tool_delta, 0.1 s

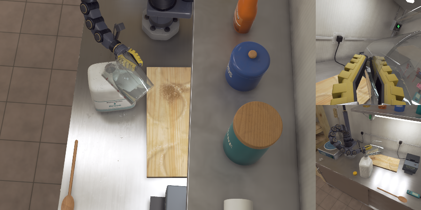R -26 1420 723, 67 -14 -73, -74 -23 -64, 1. Camera 1746, 3 93 38, 100 -4 0

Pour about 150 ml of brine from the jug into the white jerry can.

R501500500500502500499
